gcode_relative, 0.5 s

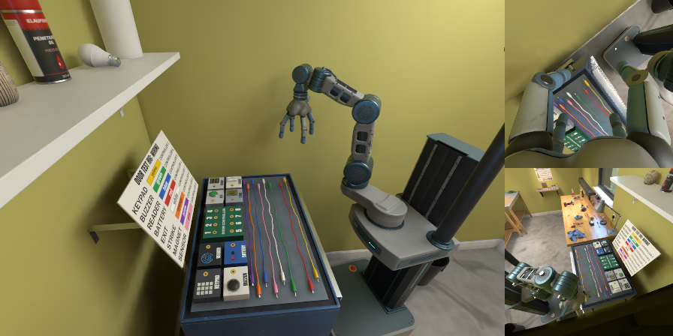R 342 -356 1215, 0 0 -100, 0 100 0, 113, tips 0 -56 164, 75 0 162, 0 75 163, -75 0 162. Base. Camera 771 561 1676, -19 -81 -55, -97 23 -1

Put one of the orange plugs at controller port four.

G91 G1 X0.0 Y0.0 Z0.0 A0.0 B0.0 C0.0 S43.0
M100 (thumb) 0.0 26.8 -6.3
M100 (index) -29.7 0.0 -0.4
M100 (middle) 0.0 -29.7 -0.4
M100 (ring) 29.7 0.0 -0.4
M100 (base) -0.3 0.0 0.0
